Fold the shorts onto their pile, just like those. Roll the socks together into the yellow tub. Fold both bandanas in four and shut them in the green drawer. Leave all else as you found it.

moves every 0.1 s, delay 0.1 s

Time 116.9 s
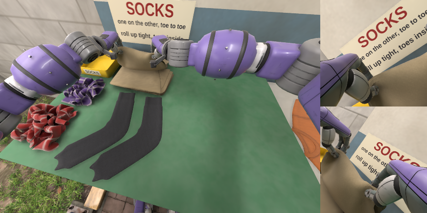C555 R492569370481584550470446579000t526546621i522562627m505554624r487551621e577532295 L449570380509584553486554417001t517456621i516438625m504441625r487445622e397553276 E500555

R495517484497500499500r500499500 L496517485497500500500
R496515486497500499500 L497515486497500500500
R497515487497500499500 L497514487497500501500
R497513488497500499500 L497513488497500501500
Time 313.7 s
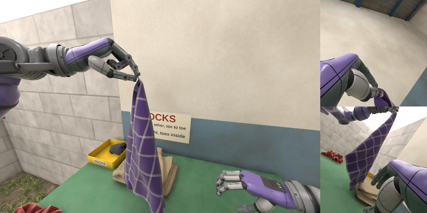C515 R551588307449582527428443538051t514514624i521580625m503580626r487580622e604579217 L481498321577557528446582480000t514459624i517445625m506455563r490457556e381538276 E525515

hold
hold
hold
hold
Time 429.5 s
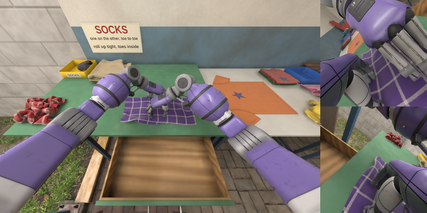C548 R495610334494600500400494499048t515515624i521579625m504579625r487580622e566577281 L494611362508597521400508501049t515485625i521421625m504421626r487421622e435567290 E500548

R500505500 L500505500
R500505500t499500500
Rt500502500i500498500m500497500r500497500 Lt500497500i500503500m500503500r500503500
R500505500500500501500t500506500i500497500m500498500r500493500 Lt501491499i500505499m500503499r500506500
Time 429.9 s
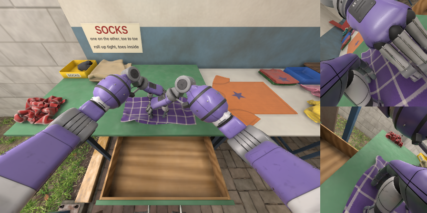C548 R495611334494600500400494499049t515515624i521578625m504578625r487580622e565578281 L494612362508597521400508501049t514485624i521421625m504421626r487421622e435568290 E500548

Rt500502500i500498500m500498500r500498500 Lt502479496i500511498m500506498r500506500
Rt500505500i500496500m500497500r500497500 Lt503466491i499517497m500509498r500505500
R500505501499500502500t500507499r500496500 L501503500500501498500t505465487i499519495m500512497r500504500
Rt500502500i500498500r500498500 L500501500500501498500t503478491i500515496m500511498r500506500
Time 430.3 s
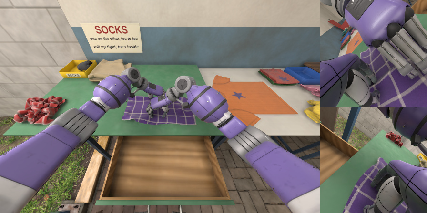C548 R495611334494600500400494499043t515517624i521574625m504575625r487575622e566578280 L494612362508597521400508501011t516459619i520437623m504430624r487428622e435568290 E500548

R500504499500500502500t500504500i500495500m500495500r500495500 Lt498521508i501492503m500498502r500502500
R500504499i500495500m500495500 L499500501500500499500t498518508i500493503m500495503r500504500
R500505500500500502500t500507501i500495500m500495500r500495500 L500500501500500499500t499509505i500498502m500498502r500506500
R500505500r500495500 L499502500500500499500t500493499i500506499m500504500
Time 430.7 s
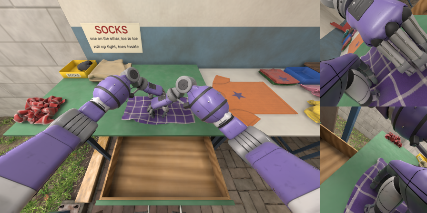C548 R495611334493600500400493499035t515519624i521569625m504570625r487569622e566578280 L494612362510597521401510501018t516465623i521434625m504432625r487433622e435568290 E500548

R500505500499500502500t501512498i500493498m500496499r500494500 Lt501487496i500510498m500506499r500504500
Rt500503500i500498500m500498500r500498500 L500502501499500499500t503479492i499513496m500508498r500503500
R500505500500500502500t500505500i500497500m500495500r500495500 L500501501t503481492i499512496m501507498r500503500
Rt500507501i500498501 L500501500500501499500t503480490i499513495m501507497r500503500
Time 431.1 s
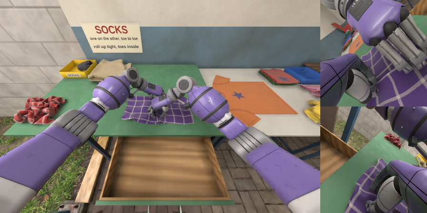C548 R495611334491600500400491499024t515527624i521564625m504566625r487564622e566578280 L494612362511597521401511501000t516455620i521442624m504439624r487439622e435568289 E500548

Rt500505500i500496500m500495500r500494500 L500501500t502486494i500511497m500504499r500503500
R500505500499500502500t500504500i500496500m500495500 L500501501500500499500t501494498i500507498m500501500
Rt500504500i500495500m500495500r500495500 Lt501492497i500509497m500502500r500502500
Ri500496500m500495500r500494500 L500501500500500499500t502487494i500511496m500504499r500502500
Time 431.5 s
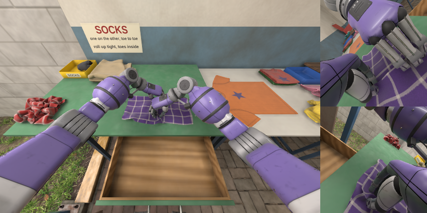C548 R495611334489599500401489499013t515532624i521560625m504559625r487558622e566579279 L494612362513597521401513502000t516455621i521441624m504441624r487442622e435569289 E500548

R500505499500500501500t500504500i500495500m500495500r500494500 Lt502483492i500513495m500505498
Rt500504500i500495500m500495500r500494500 L499501501t503480490i499516494m500506498
Rt501504500i500495500m500495500r500494500 Lt503477488i499517493m500506497
Rt501504501i500494500m500495500 Lt503480490i499516494m500505498r500501500
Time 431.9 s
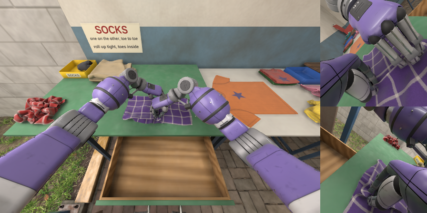C548 R495611334488599501401488499003t514537624i521555626m504553626r487550622e567579279 L494612362514597521401514502000t516454621i521441624m504443624r487444622e435569289 E500548

Rt501501500i500493499m500494500 Lt503477487i499518492m500507497
Rt501504499m500498499 Lt504474485i498521492m501508497r500501500
R500505500t502517495i499489496m500494497 Li497521491r500501500
Rt504527489i498485493m501492495 Lt504474485i494518492m501509496r500501500
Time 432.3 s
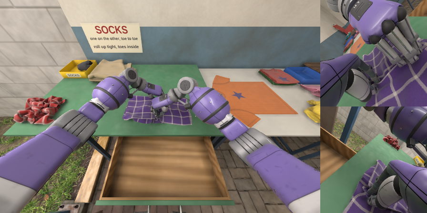C548 R495611334488599501401488499000t514536625i521551626m504551626r487547622e567579279 L494612362514597521401514502000t517453621i528446624m504442624r487445622e435569289 E500548

Rt505532486i498482492m501490495 Li491514494m500510496r500502500
Lt504474485i493516493
Li497519491
Lt506474485m501511495r500501500
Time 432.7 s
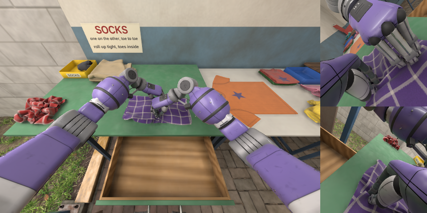C548 R495611334488599501401488499000t513538625i520551626m504550626r487547622e566579279 L494612362514597521401514502000t514452620i524445625m504443625r487447622e435569289 E500548

Li498520490r500501500
Lt509473485
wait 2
R500500498 L499497502
R500494498499500501500 L499491502i501522490
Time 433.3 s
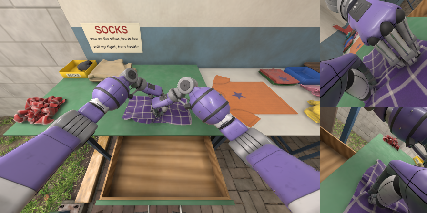C548 R495611334488599501401488499000t513538625i520551626m504550626r487548622e566579279 L494612362514597520401514502000t511451621i518443625m504441626r487448622e435569289 E500548

R500489498 L500486502
R501486497 L500484501501500499500
R501486498499500501500 L499485500t507474484
R500487499 L499486501
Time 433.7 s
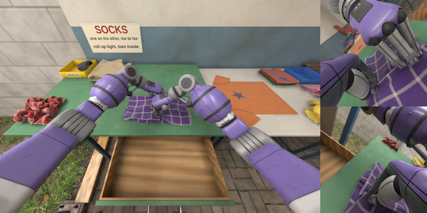C548 R495607334487599501401487499000t513538625i520551626m504550626r487548622e567578279 L494608361514597521401514502000t513451621i522443625m504441626r487448622e433568289 E500548

R500486498500500501500 L499486501e495492503
R500486498 L499485500500500499500
R500486498499500501500 L500484500
R500487498499500501500 L499486501
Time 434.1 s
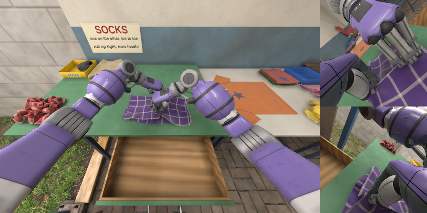C548 R495601333486599501401486499000t513538625i520551626m504550626r487548622e568577280 L494602361515597521401515502000t513451621i522444625m504441626r487448622e431566290 E500548

R500490499 L499489501
hold
R500499499
hold
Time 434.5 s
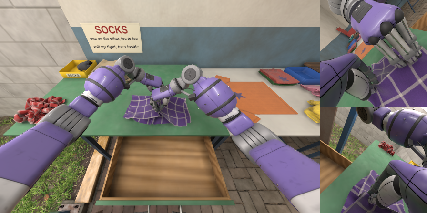C548 R495597333485599500401485499000t513538625i520551626m504550626r487548622e568576281 L494598361515597521401515502000t513451621i523444625m504441626r487448622e430565290 E500548

hold
R500508500 L500507502
R500516500 L500515503
R500520500500500499500 L500519503
R500519500 L500518502
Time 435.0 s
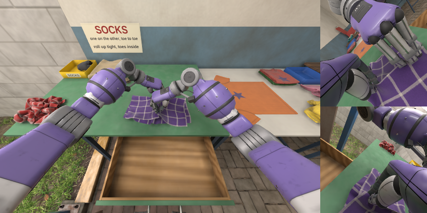C548 R495601333485599500401485499000t513538625i520551626m504550626r487548622e568577280 L494601361515597521401515503000t513451621i523444625m504441626r487448622e431566290 E500548

R500518500500500499500 L500517502
R500516500 L500514502500500501500
R500514500500500499500 L500512502
R500512499 L499511502
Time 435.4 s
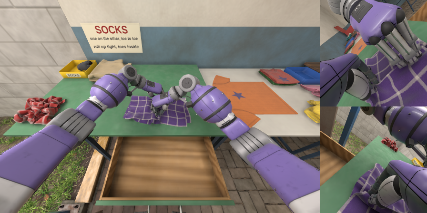C548 R495609334486599500401486499000t513538625i520551626m504550626r487548622e567579279 L494609362515597520401515503000t513451621i523444625m504441626r487448622e433568289 E500548

R499509499500500499500 L499508501
R499506499499500498500 L500505501501499501500i497521490
Rt505523490i500488494m501494496r500502499 Lt505482490i497516493m500510495r500499500
Rt503511497i501496498m501499498r500505499 L500501502500500501500t503500499i498506498m500504498r500496500
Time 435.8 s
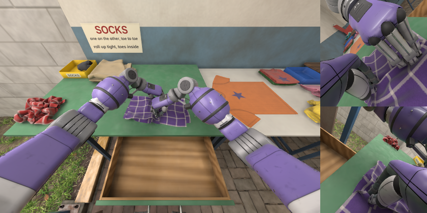C548 R495611334488599500401488499000t513538625i520551626m504550626r487547622e566579279 L494612362514597521401514502000t513451621i522443625m504441626r487448622e434569289 E500548

R500503499500500498500t502497500i501508500m500508499r500510500 L499501502500500502500t502516503i499496500m500497499r500492500
Rt502499500i500504500m500504500r500506500 Lt503514504i500498501m500499500r500494500
Rt503493500i499509499m500508500r500508500 L500500501500499502500t503519503i500492500m500493500r500492500
R500502500499500498500t503494501i499503500m500503500r500503500 L500501500t502514502i500496500m500498500r500496500
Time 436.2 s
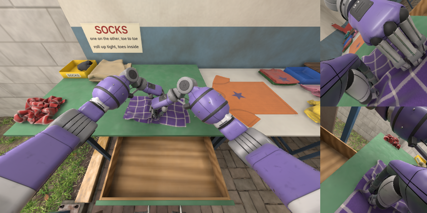C548 R495612334490599500401490499002t513539624i521556626m504556625r487556622e566579279 L494612362512597521401512502007t515462623i521441626m504440625r487440622e435568289 E500548

Rt503488501i500507500m500507500r500507500 L500502500500500502500t502519501i500492500m500493500r500493500
R500503500500500499500t502490501i500502500m500502500r500503500 Lt501513501i500497500m500498500r500497500
R500503500500500499500t502485500i500507500m500507500r500508500 Lt501517501i500493500m500493500r500493500
R501503500500501498500t502489501i500502500m500502500r500503500 L499503500499499502500i500497500m500496500r500496500
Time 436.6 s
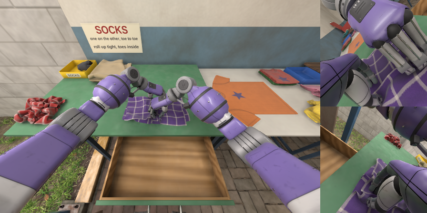C548 R494612334491600500400491499015t515533623i521562625m504562625r487563621e566579280 L494612362510597521400510502026t516475624i521434625m504434625r487434622e435568290 E500548

R501503500500501498500t502484500i500507500m500507500r500507500 Lt501518500i500492500m500492500r500492500
R501502500500500498500t502487501i500504500m500504500r500504500 L499503500500500502500t500513500i500496500m500496500r500496500
Rt501482500i500509500m500509500r500508500 Lt500515499i500492500m500492500r500492500
R500502500500500499500i500504500m500505500r500504500 L500503501500500501500m500495500r500495500
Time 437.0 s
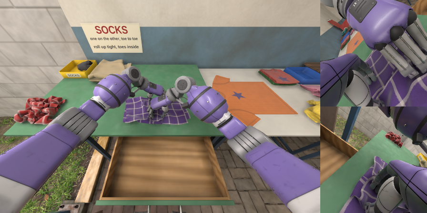C548 R494612334494600500400494499033t516521623i521569625m504569625r487570622e565578280 L494612362507598521400507501046t516488624i521426625m504426625r487426622e435567290 E500548

Rt501483500i500508500m500508500r500508500 Lt500515499i500491500m500491500r500491500
R501502500500500499500 L499502500500499501500t500512500
R501502500499500498500t501484499i500510500m500512500r500510500 Lt500513499i500492500m500491500r500491500
Rt500484499i500512500m500513500r500511500 L499502500500500501500
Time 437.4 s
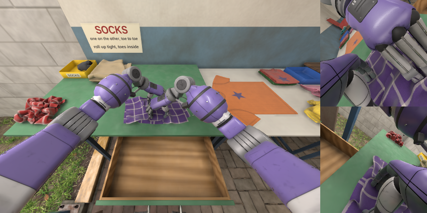C548 R494612334495600500400495499054t516508623i521577625m504577625r487578622e565578280 L494612362505598521400505500066t515499623i521417625m504418625r487417622e435567290 E500548

Rt500487499i500510500m500509500 Lt500504500
Rt499494500i500508500 Lt500500501i500501500m500501500r500501500
Rt499501501i501500500m500499500r501500500 Lt500485502i500507500m500504500r500507500
Rt500518503i500491500m500495500r500493500 Lt501474501i500512499m500507499
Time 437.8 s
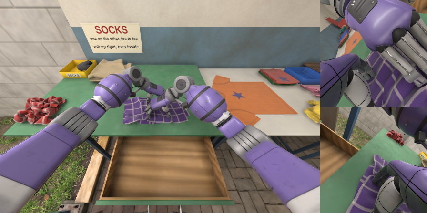C548 R495612334496600500400496499082t516492623i521589625m504588625r487588622e565578281 L494612362504598521400504500076t515504624i521414625m504413625r487412622e435567290 E500548

Rt500530501i500484499m500492499 L500501501t501468499i500515499m500508499r500505500
R500501501t501535499i499483498m500492499r500495500 Li500511499m500509499r500506500
Rt501526497i500488498m500492499r500495500 Lt502485497i500510499m500511500r500510500
Rt501519496i500488498m500488499r500490500 Lt501491498i500509499m500511500r500513500
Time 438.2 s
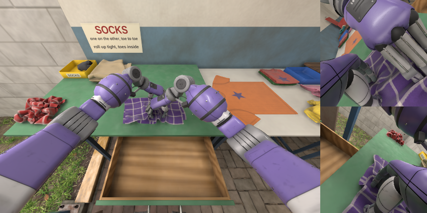C548 R495612334497600500400497499038t516523624i521571624m504580624r487581622e565577281 L494612362504598521400504500032t515474623i521430624m504423624r487421622e435567290 E500548

Rt500507498m500489500r500486500 Lt501496499m500509500r500512500
Rt499500500i500495500m500492500r500487500 Lt500504501i500502500r500509500
Rt499495502i500498502m500495501r500490500 Lt499507502i500500501m500503501r500507500
Rt500495502i500500502r500493500
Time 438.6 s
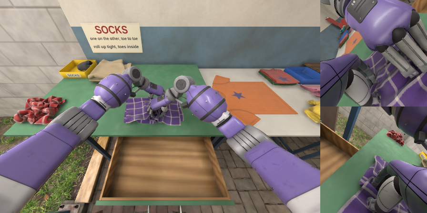C548 R495612334496600500400496499018t516532622i521562623m504568624r487566622e565578281 L494612362504598521400504500021t516470623i521437624m504434624r487436622e435567290 E500548

Rt500495502m500497501r500495500 Lt500503501r500503500
Rt500497501i500499500m500497500r500495500 Li500501501m500502500r500503500
hold
Rm500498500r500497500 Li500501500m500502500r500503499
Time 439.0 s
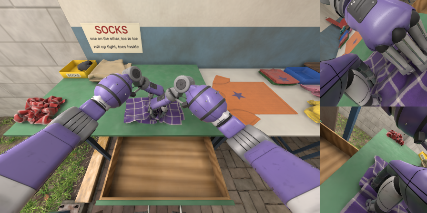C548 R495612334496600500400496499019t515529623i521561625m504564625r487559622e565578281 L494612362504598521400504500022t515473624i521437625m504436625r487440622e435567290 E500548

Rt500497500 Li500501500
Rt500497501
Lm500501500
Ri500500501 Lr500501500
Rr500499500
Ri500499500m500499500r500498500
Rt500499500i500498500
Rt500498500i500499500 L500501500
R500499500t500493501i500506501m500506501r500508501 L500499500t500506501i500494501m500494501r500493501
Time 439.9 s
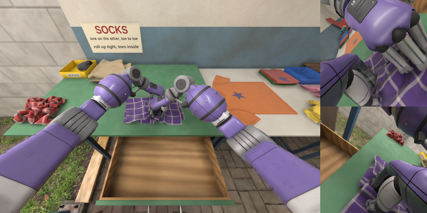C548 R495612334497600500400497499017t515528624i521560625m504561625r487556622e565578281 L494612362504598521400504500021t515474624i521438625m504438625r487443621e435567290 E500548

R500496500t500499501i500504500m500503500r500508500 L500496500t500501501i500496500m500496500r500493500
R500494500t500495501i500511500m500509500r501510499 L500493500t500505500i500490500m500490500r500487500
R500492500t500491500i500514500m500513500r501512499 L500491500t500509500i500487500m500487500r500485500
R501489500t500485500i500518500m500517500r500516500 L498489500499500500500t500514500i500483500m500483500r500481500
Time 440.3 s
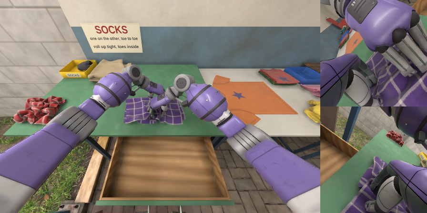C548 R495610333497600500400497499030t515524625i521569626m504569625r488566622e565577281 L494610362504598521400504500034t515478624i521430626m504429625r487431622e435567290 E500548

R503486500t500483500i500517500m500517500r500520500 L497486500t500517500i500482500m500483500r501485500
R505484501t500486500i500513500m500513500r500515500 L495484500498500500500r500487500
R507482501r500511500 L493483500r500492500
R508486500 L490486499498500500500
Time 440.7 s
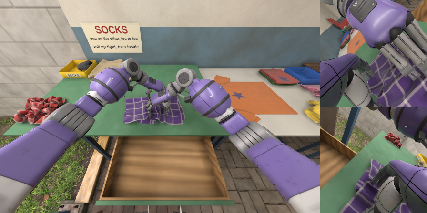C548 R496604334496600500400496499070t515505625i521589626m504589625r488587622e566575282 L492604362504598519400504500071t515496624i521410626m504410626r487411622e434564291 E500548

R510490501 L489490499498500501500
R512495502 L486495498497500501500
R516498504 L481498496496500500500
R520500505 L474500494496500500500
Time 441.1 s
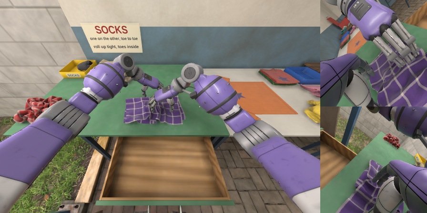C548 R501600334496600500400496499073t515502625i521590626m504591625r488591622e569573282 L487600361503599516400503500073t515497624i521409626m504410626r487409622e431562292 E500548

R523500507 L468500492496500500500
R527500509 L461501490496500500500e474499491
R531500511 L457501488496500500500
R535500512 L452501486496500500500
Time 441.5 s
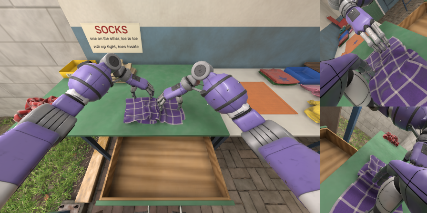C548 R512600338496600500400496499073t515502625i521590626m504591625r488591622e574572281 L472600357503599510400503500073t515497624i521409626m504410626r487409622e422562289 E500548

R534500512 L453500486496500500500
R521500507 L471500491497500500500
L490500497
hold
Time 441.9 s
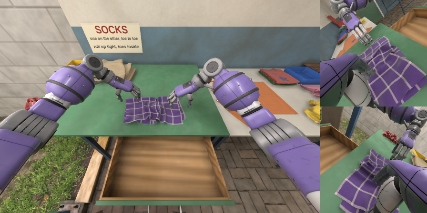C548 R523600341496600500400496499073t515502625i521590626m504591625r488591622e579570281 L456600352504600506400504500073t515497624i521409626m504410626r487409622e412562283 E500548

hold
R499502501t500501500i500499500m500497500r500498500 L501502497499500500500t500497500i500501500m500503500r500502500
R497505502501500499500t500506500i500494500m500495500r500493500 L501505494t500495500i500506500m500505500r500507500
R497506502t500510500i500491500m500495500r500495500 L500506493499500501500t500495500i500510500m500505500r500504500
